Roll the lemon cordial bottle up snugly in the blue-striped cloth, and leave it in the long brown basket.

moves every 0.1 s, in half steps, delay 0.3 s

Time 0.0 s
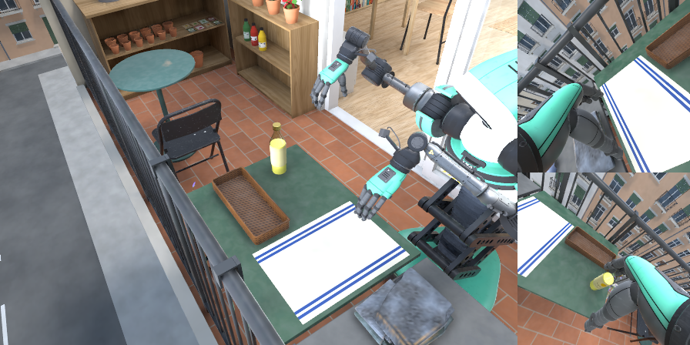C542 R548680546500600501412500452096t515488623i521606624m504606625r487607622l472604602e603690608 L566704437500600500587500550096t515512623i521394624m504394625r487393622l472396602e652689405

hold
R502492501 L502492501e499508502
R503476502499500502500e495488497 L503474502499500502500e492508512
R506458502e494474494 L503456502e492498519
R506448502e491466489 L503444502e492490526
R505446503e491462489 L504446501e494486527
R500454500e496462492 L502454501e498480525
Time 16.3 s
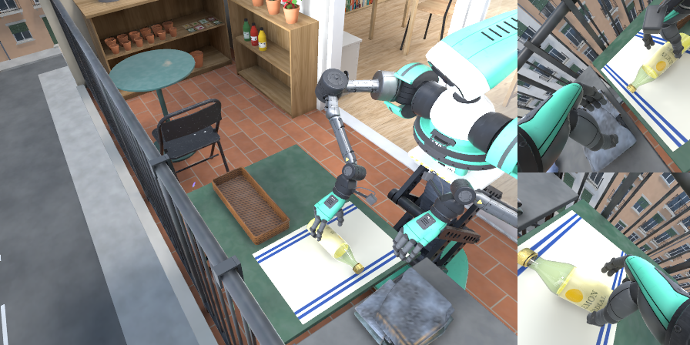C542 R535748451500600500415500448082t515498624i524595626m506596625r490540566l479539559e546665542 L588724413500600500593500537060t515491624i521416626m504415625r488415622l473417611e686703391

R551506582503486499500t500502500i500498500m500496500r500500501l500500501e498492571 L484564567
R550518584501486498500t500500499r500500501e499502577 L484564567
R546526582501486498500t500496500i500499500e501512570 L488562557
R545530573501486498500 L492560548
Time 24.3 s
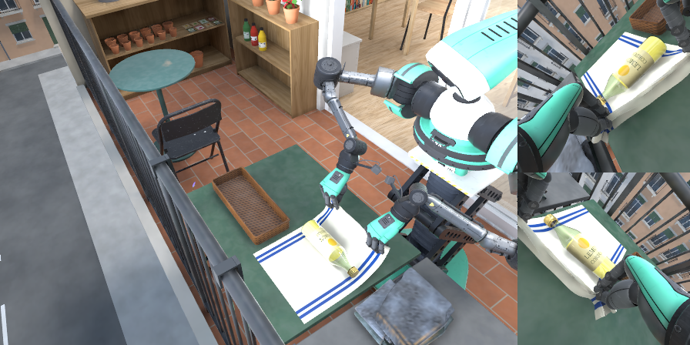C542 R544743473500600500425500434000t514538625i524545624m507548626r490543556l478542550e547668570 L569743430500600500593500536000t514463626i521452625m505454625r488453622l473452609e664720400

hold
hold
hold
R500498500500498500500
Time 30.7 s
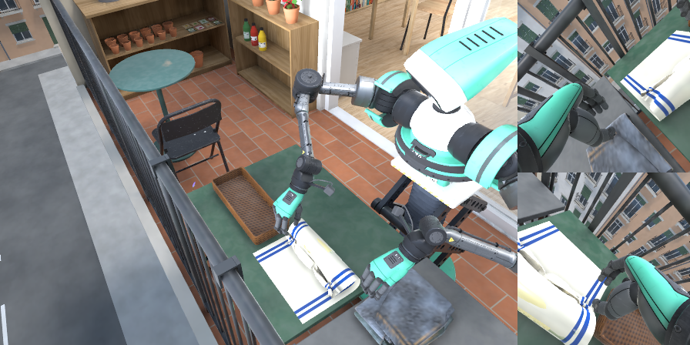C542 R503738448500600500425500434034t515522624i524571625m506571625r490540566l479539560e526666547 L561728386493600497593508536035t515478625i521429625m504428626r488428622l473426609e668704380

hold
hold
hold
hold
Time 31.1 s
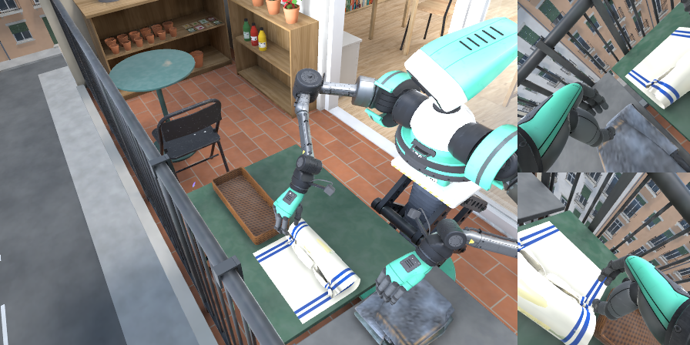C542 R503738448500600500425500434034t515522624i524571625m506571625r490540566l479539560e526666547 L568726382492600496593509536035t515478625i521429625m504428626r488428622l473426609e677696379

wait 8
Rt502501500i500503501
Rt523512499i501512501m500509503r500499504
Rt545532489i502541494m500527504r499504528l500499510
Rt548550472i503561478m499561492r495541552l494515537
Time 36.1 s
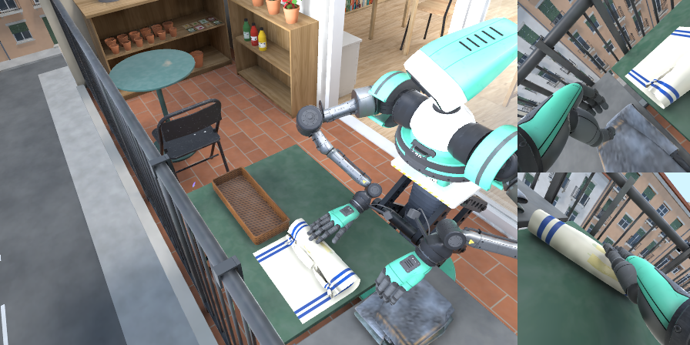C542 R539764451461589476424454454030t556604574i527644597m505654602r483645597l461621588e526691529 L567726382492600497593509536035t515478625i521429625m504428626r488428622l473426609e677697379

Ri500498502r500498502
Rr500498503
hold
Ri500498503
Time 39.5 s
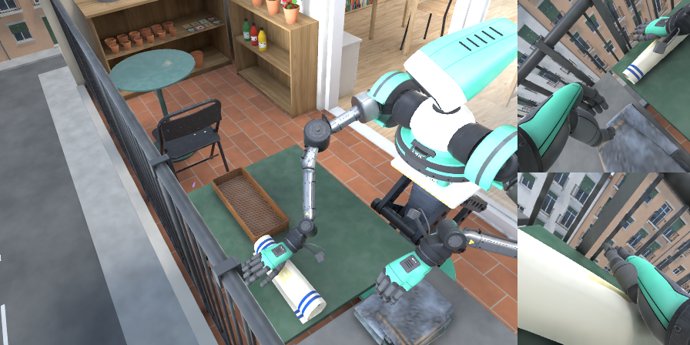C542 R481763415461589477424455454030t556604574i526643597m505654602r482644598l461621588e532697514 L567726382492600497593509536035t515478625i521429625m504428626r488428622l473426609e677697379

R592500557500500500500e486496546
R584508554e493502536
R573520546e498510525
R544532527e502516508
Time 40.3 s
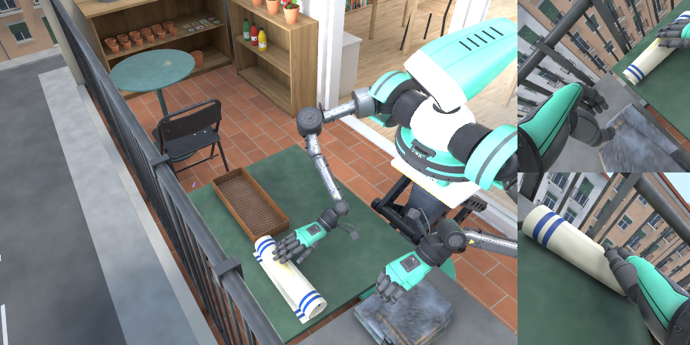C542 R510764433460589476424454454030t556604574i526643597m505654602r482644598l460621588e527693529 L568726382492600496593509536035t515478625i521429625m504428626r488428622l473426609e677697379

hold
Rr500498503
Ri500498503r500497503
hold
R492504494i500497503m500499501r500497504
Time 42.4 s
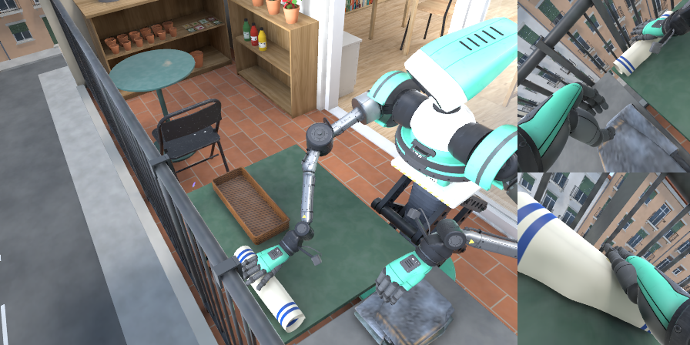C542 R478765413461589476424454454029t556604575i527643597m505653602r483645597l460623585e534699511 L568726382492600496593509536035t515478625i521429625m504428626r488428622l473426609e677697379

R499504502t499500501
R500488500
R502468501t500500501
R503442502502500497500t501500500e481458514
R511428505506500492500t501500499e479444517
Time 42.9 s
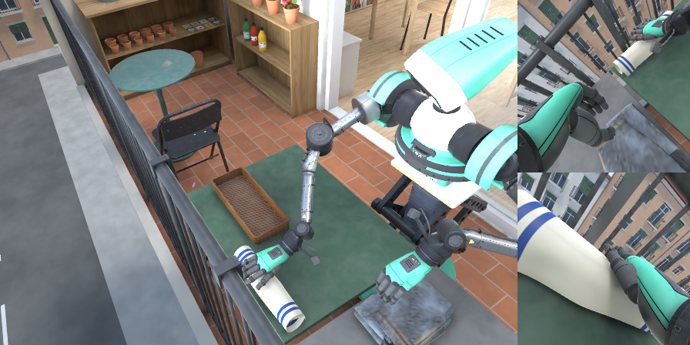C542 R477765413461589476424454454029t555604575i527643597m505653602r483645597l460623585e534699512 L568726382492600496593509536035t515478625i521429625m504428626r488428622l473426609e677697379

R516424508511500483500
R522432510514500478500t500501499
R522444510514500478500
R521458509512498482500
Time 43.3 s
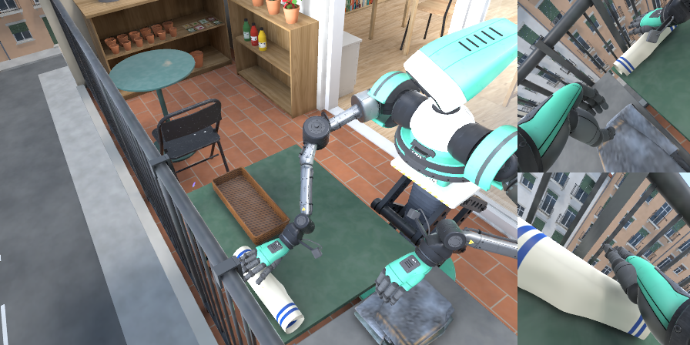C542 R478755414463590478423457454030t556603575i527643597m505653602r483645597l460623585e531692514 L567726382492600497593509536035t515478625i521429625m504428626r488428622l473426609e677697379

R511476505508498488500t500500501
R503490502t499500500
Rt500499500
Rt499500500
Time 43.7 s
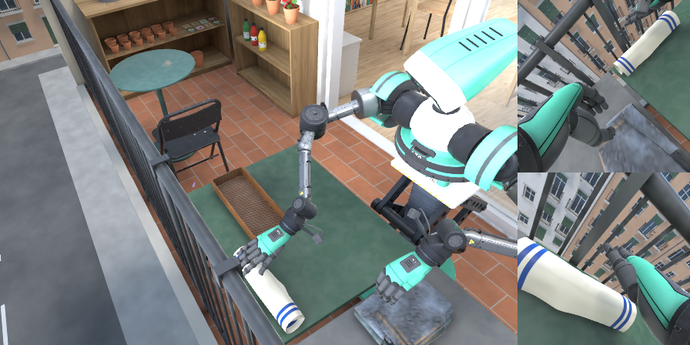C542 R484744416477596486418473450029t557604574i527643597m505653602r483645597l460623585e529683517 L568726382492600497593509536035t515478625i521429625m504428626r488428622l473426609e677697379

Rt500501500
hold
hold
Rt502499501i500499501
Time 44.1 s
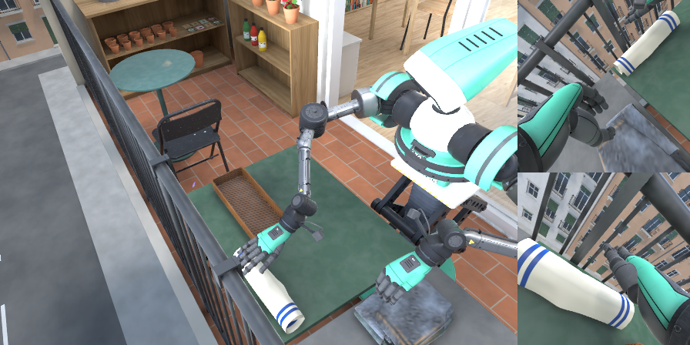C542 R484743416479597488417475449030t556603574i527643597m505653602r483645597l460623585e529682517 L567726382492600497593509536035t515478625i521429625m504428626r488428622l473426609e677697379

Rt514486509i499492509m500495505r500494506l500499501
Rt522458527i498479519m501482515r501461522l501486512
Rt505430541i497470522m502465520r505414510l510443517
Rt465412541i498477515m502463516r507407466l517421488
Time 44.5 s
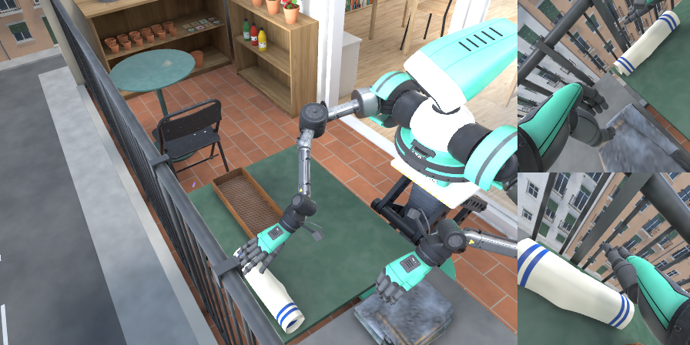C542 R484743416479597488417475449030t558603575i527642598m505653602r483645598l460623585e529683517 L567726382492600497593509536035t515478625i521429625m504428626r488428622l473426609e677697379

Rt441425523i499484508m501476508r506442448l515439461
Rt456454506i499491504m500488502l512478462
Rt479478497l505498484
Rt492492498i500498501r500500496l502500495
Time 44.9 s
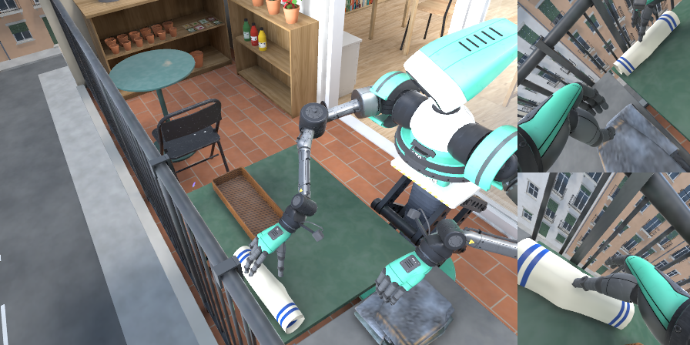C542 R484743416479597488417475449078t553520624i524613621m507614624r489545591l470547590e529683517 L567726382492600497593509536035t515478625i521429625m504428626r488428622l473426609e677697379

Rt494497499l501500497
Rl500500498
R495504497t498505501i500492501m500494500l500500499
R485512490i500495501
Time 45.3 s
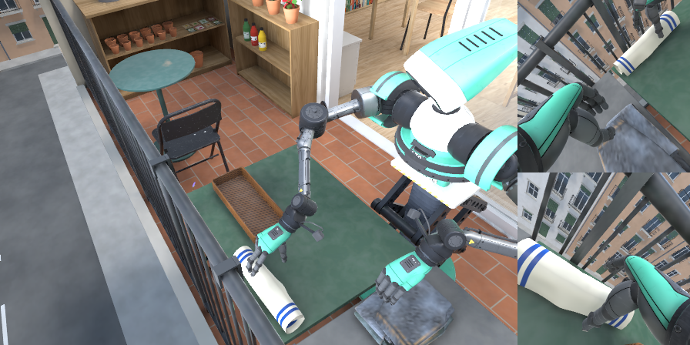C542 R484743416479597488417475449096t518488623i524606624m506607625r490540567l479539561e529683517 L568726382492600497593509536035t515478625i521429625m504428626r488428622l473426609e677697379

R480524487i500494500m500494500
R483536489t500506500i500495500m500494500e511516481
R487546494t500506500i500495500m500494500e511520481
R490548493t500506500i500494500m500494500e512526482
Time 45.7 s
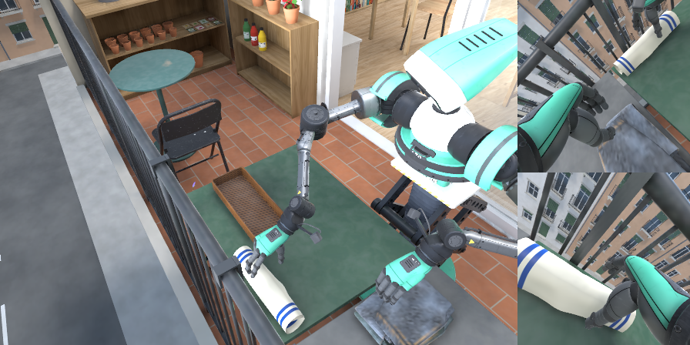C542 R482745415479597488417476449093t515492624i524600625m506601625r490540566l479539560e529684516 L568726382492600496593509536035t515478625i521429625m504428626r488428622l473426609e677697379

R490546493t500506500i500495500m500495500e514528483
R492544494t500506500i500495500m500495500e512526482
R492532497t500506500i500494500m500495500
R497516498t500506500i500495500m500495500
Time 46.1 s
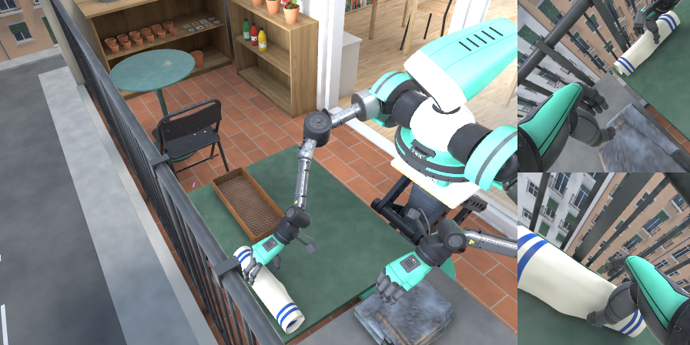C542 R479754413479597488417476449079t515499624i524592625m506594625r490540566l479539560e532688511 L568726382492600496593509536035t515478625i521429625m504428626r488428622l473426609e677697379

Rt500506500i500495500m500495500
Ri500495500m500495500
Rt500501500i500495500m500495500
Ri500495500m500495500
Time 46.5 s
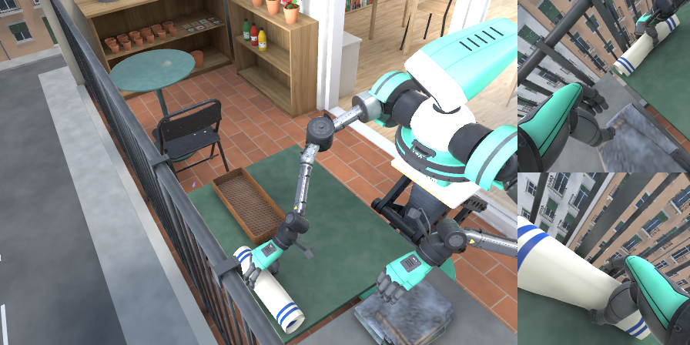C542 R478758413478597488417475449067t515504624i524586625m506588625r490540564l479539560e533691508 L568726382492600496593509536035t515478625i521429625m504428626r488428622l473426609e677697379

Ri500495500m500495500
R502512501i500495500m500495500
Ri500495500m500495500
Rt500503501i500499500m500499500
Rt500517500i499493500m500493499r500500501l500500499
Rt501532497i499486498m500486497r500501498l500500497
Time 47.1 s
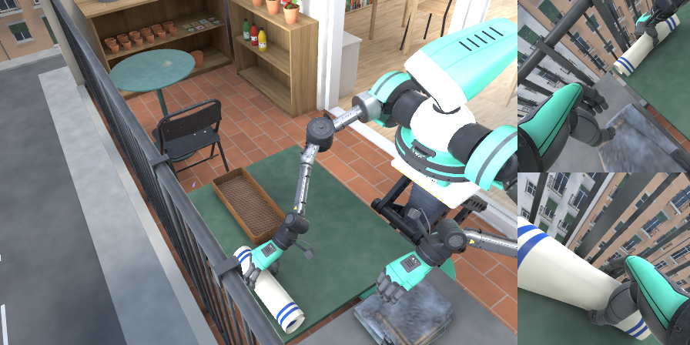C542 R478758413478597488418475449065t515503624i524582625m506584626r490540564l479539560e534692508 L568726382492600496593509536035t515478625i521429625m504428626r488428622l473426609e677697379

Rt503544492i498479497m499480495r500500497
Rr500500497l501500497
Rr500501497
Rl501501498
Rm500480495r500501497l500501498
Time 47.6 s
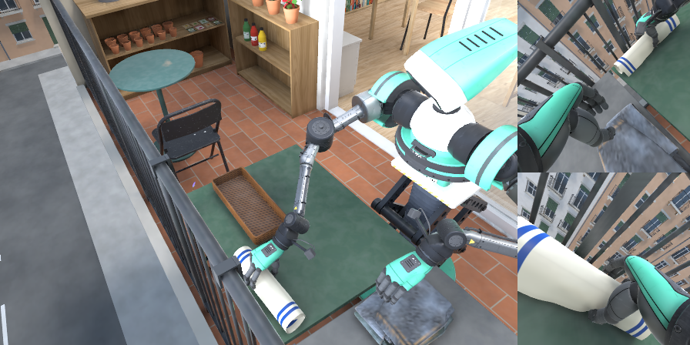C542 R478758413478597488418475449063t515504624i524582625m506583625r490541561l479539557e533692508 L568726382492600496593509536035t515478625i521429625m504428626r488428622l473426609e677697379

Rt503543491l500500498
Rl500500498
R500506500r500500498l500501498
R500490500t503544491i499479496l500501498
R500468500m499479495
R499438502498500499500l500501499
R498416506499500497500
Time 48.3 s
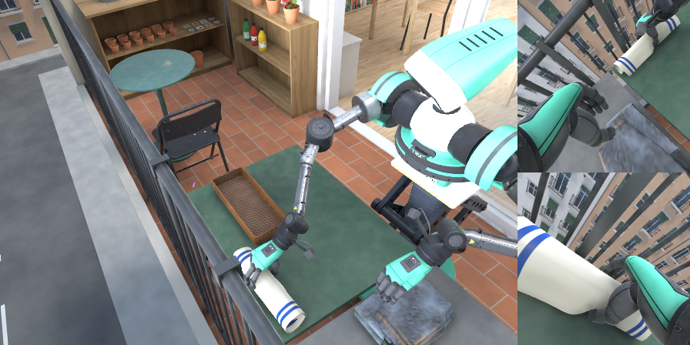C542 R478759413478597488418475449063t515504624i523582625m506583625r490543558l479540553e533692508 L568726382492600496593509536035t515478625i521429625m504428626r488428622l473426609e677697379

R499408519502500494500e484448523
R497414529505500489500
R495428533506500487500
R496450528505500489500
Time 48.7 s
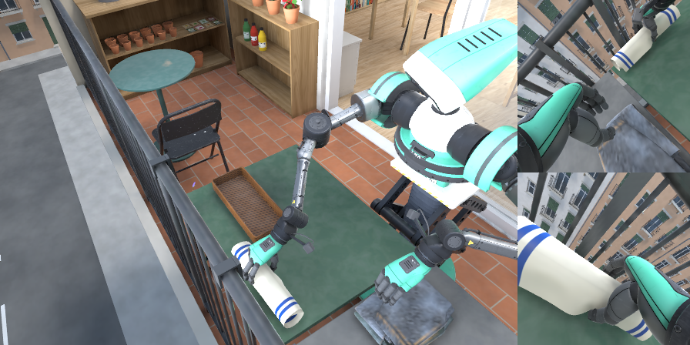C542 R477750413480597488417476449063t515504624i524581625m506582625r490543557l478542551e531687511 L567726382492600497593509536035t515478625i521429625m504428626r488428622l473426609e677697379

R496470517504500493500
R501484506
hold
R502492501
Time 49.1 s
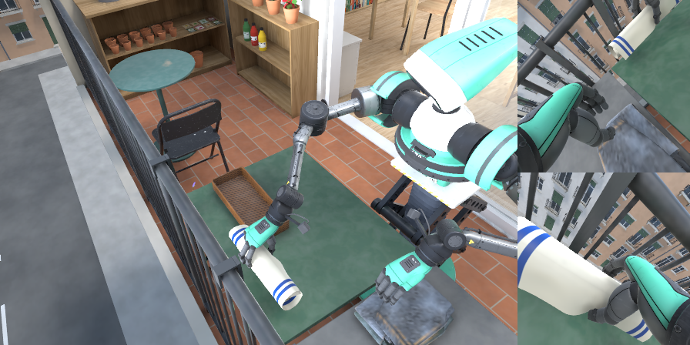C542 R477736419487599492416484449063t516504624i524581625m506582625r490543557l478542551e529679517 L567726382492600497593509536035t515478625i521429625m504428626r488428622l473426609e677697379

hold
hold
hold
R501492503
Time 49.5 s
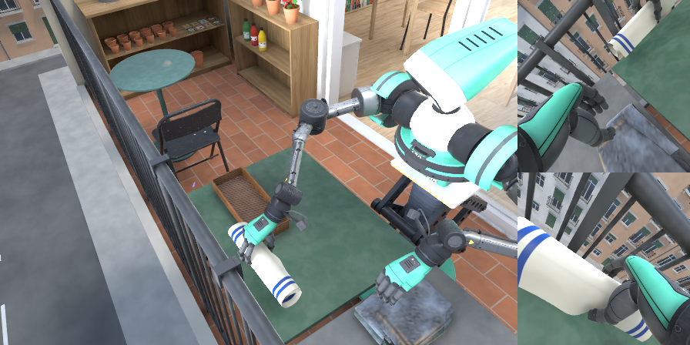C542 R477735420488599493416486448063t516504624i524581625m506582625r490543557l478542551e529678517 L567726382492600497593509536035t515478625i521429625m504428626r488428622l473426609e677697379

hold
hold
hold
hold
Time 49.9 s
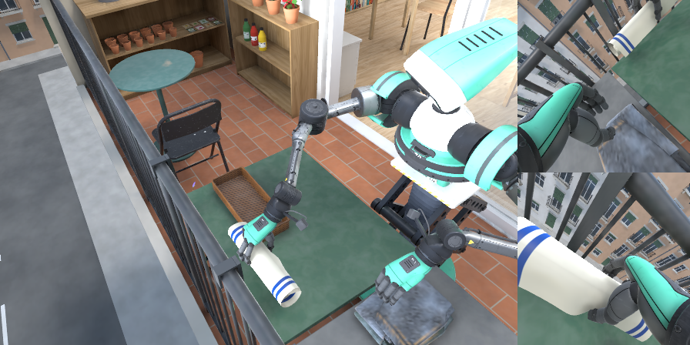C542 R476735420488599493416486448063t516504624i524581625m506582625r490543557l478542551e529678517 L567726382492600497593509536035t515478625i521429625m504428626r488428622l473426609e677697379

hold
R503494502498500499500
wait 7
R496492531501500498500
R490492561503500495500
R482492589503500492500e480484576
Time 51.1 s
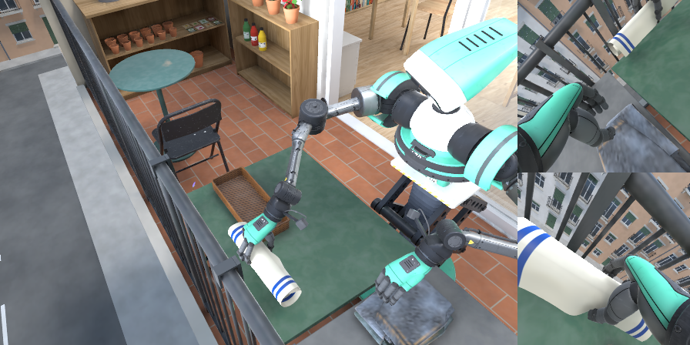C542 R476735420488599493416486448063t516504624i524581625m506582625r490543557l478542551e529679518 L567726382492600497593509536035t515478625i521429625m504428626r488428622l473426609e677697379

R482492599504500491500
R480492605505500489500
R481492603506500487500
R481492603507500490500
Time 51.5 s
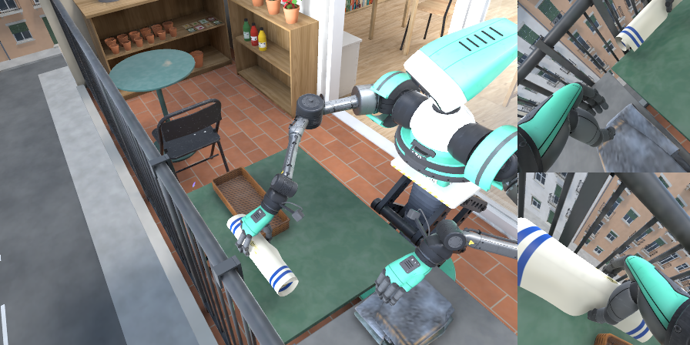C542 R475735431491599494415489448063t516504624i524581625m506582625r490543557l478542551e526677527 L567726382492600497593509536035t515478625i521429625m504428626r488428622l473426609e677697379

R481492603507500490500e503492574
R481492603507500490500e507492572
R481492603505502489500e509498566
R481494603505502489500e513502567
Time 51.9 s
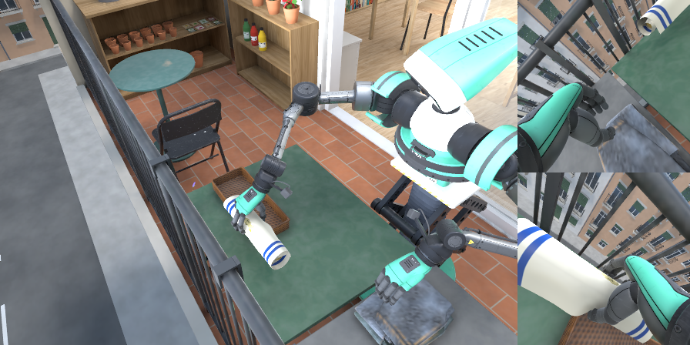C542 R471735453498600499415498448063t516504624i524581625m506582625r490543557l478542551e525676545 L567726382492600497593509536035t515478625i521429625m504428626r488428622l473426609e677697379

R480492602505500489500e517496562
R481494600507500490500e517500554
R481494600507500490500e517502550
R483500597507500490500e518502546
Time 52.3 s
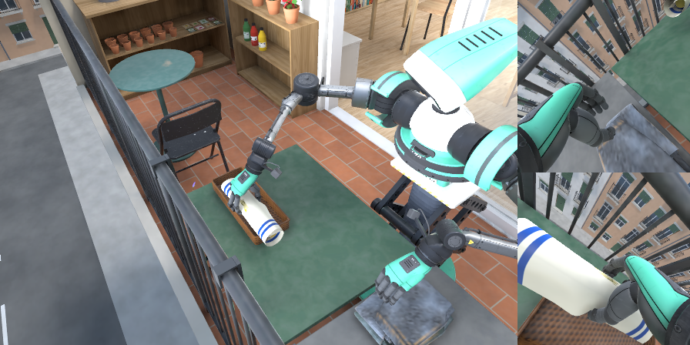C542 R467735475505600503414506449063t516504624i524582625m506582625r490543557l478542551e527676560 L567726382492600497593509536035t515478625i521429625m504428626r488428622l473426609e677697379

R484506585506500492500e516504537
R489520555e508508520
R497530527e505508511
R501520506501500498500
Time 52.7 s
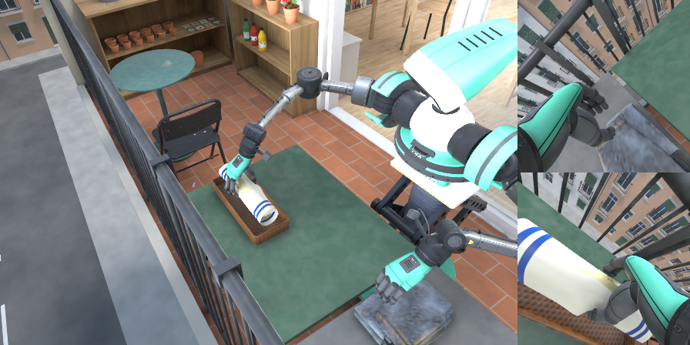C542 R463735496512599507415514449063t516504624i524582625m506582625r490543557l478542551e531676571 L567726382492600497593509536035t515478625i521429625m504428626r488428622l473426609e677697379

hold
R501492498
hold
hold
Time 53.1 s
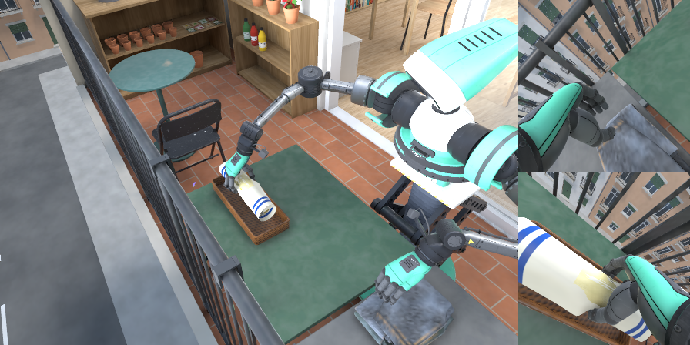C542 R462741504515599509416517449063t516504624i524582625m506582625r490543557l478542551e532678574 L567726382492600497593509536035t515478625i521429625m504428626r488428622l473426609e677697379

hold
R504494498
R505492496
hold
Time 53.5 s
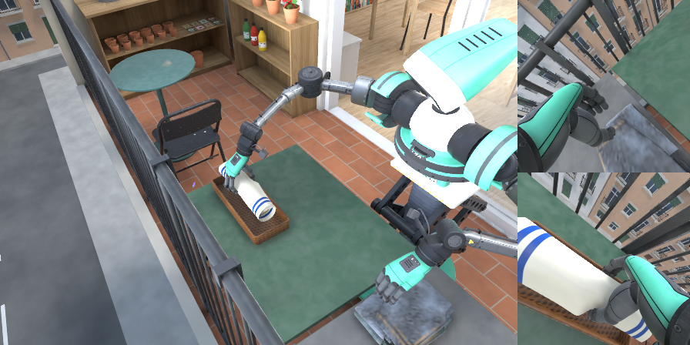C542 R462741504515598509416517449063t516504624i524582625m506582625r490543557l478542551e532678574 L567726382492600496593509536035t515478625i521429625m504428626r488428622l473426609e677697379

hold
hold
hold
hold
hold
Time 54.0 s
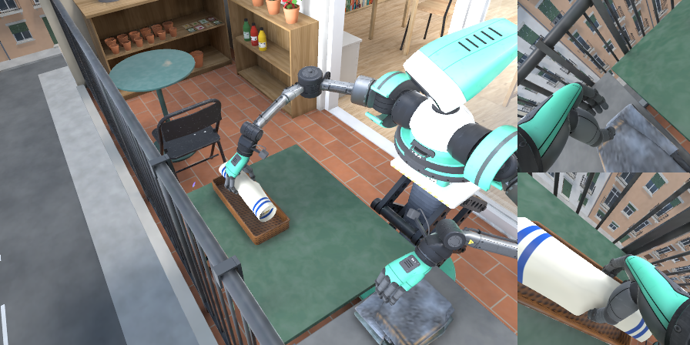C542 R462741504515598509416517449063t516504624i524582625m506582625r490543557l478542551e532678574 L567726382492600497593509536035t515478625i521429625m504428626r488428622l473426609e677697379

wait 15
R500514500
R500534500
R503550499
R501550498
R502544501
R502532501
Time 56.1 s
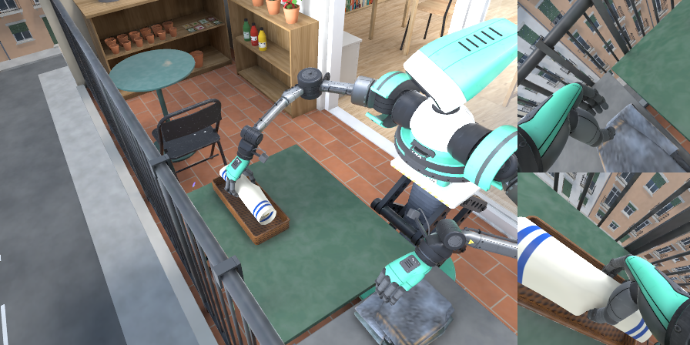C542 R462746504515598509416518449063t516504624i524582625m506582625r490543557l478542551e532679574 L567726382492600497593509536035t515478625i521429625m504428626r488428622l473426609e677697379

R503520499
R501514498
R501504498
hold
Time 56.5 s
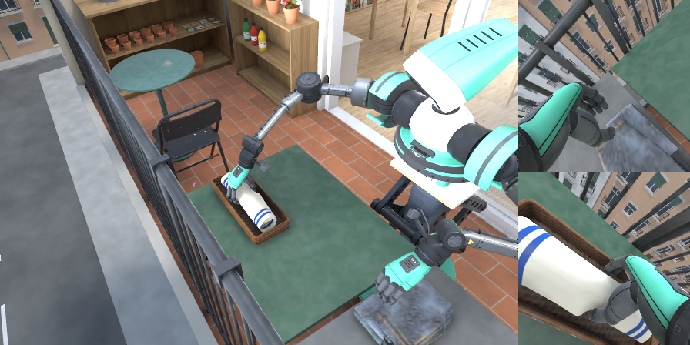C542 R462756504515598509416518449063t516504624i524582625m506582625r490543557l478542551e531682572 L567726382492600497593509536035t515478625i521429625m504428626r488428622l473426609e677697379

hold
hold
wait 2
R502506501t502541493i499481497m500482495
Rt500524499i499493501m500494499r500498502l500499501
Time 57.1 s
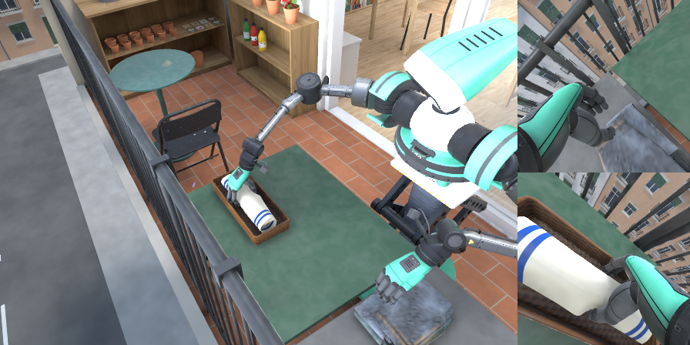C542 R462758503515598509416517449063t516504624i524582625m506582625r490543557l478542551e531683572 L567726382492600497593509536035t515478625i521429625m504428626r488428622l473426609e677697379

Rt499502501i500509501m501509500r500499504l501498506
R502504501t499492500i500515500m501515500r500499506l501498507
R503504502t499490500i500516499m501516500r500499505
R502502504t500491499i500509499r500499504l500499503
R502502504t500497500i500502500m500510499r499499505l500500502
R502500504i500499500r499500505
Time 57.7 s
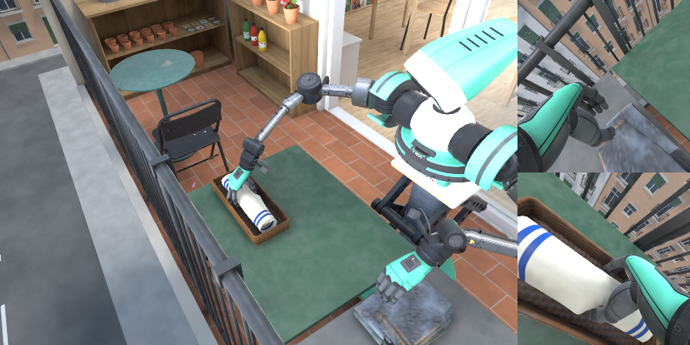C542 R462758503514599509416517449071t515503625i524590626m506589626r490542560l479540556e531683572 L568726382492600496593509536035t515478625i521429625m504428626r488428622l473426609e677697379

R501484503t500501500m500507498r500500506
R501466503r500500505e503484507
R500442500r500499501e503476507
R502424501499500502500r500500498
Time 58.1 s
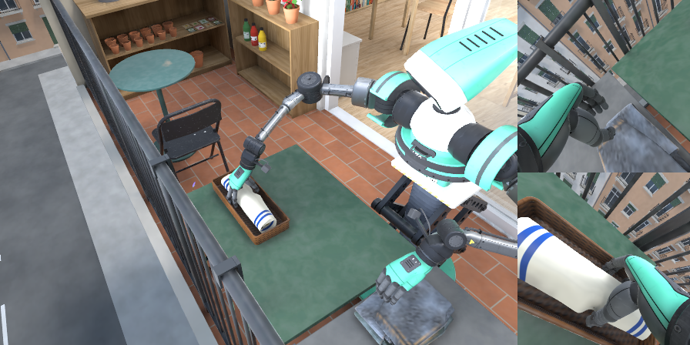C542 R463757504514599509416517449088t515495625i523598626m507597626r490540565l478539560e531683573 L568726382492600497593509536035t515478625i521429625m504428626r488428622l473426609e677697379

R505414503498500503500m500497501
R510410507496500507500m500496501r500500498
R513416509494500508500
R517426511493500510500
